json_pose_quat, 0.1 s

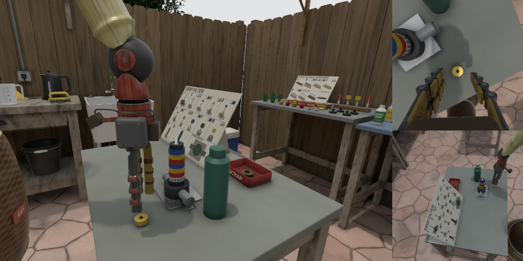R 487 -122 77, 0 0 -100, -26 -96 0, 55. Base. Camera 481 -540 338, 29 92 -27, 96 -29 2
{"arm": {"position": [0.487, -0.122, 0.077], "rotation": [0.000, -0.991, 0.133, -0.002], "gripper": 0.055}, "base": [0.000, 0.000, 0.000]}

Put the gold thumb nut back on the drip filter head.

{"arm": {"position": [0.484, -0.121, 0.057], "gripper": 0.050}}
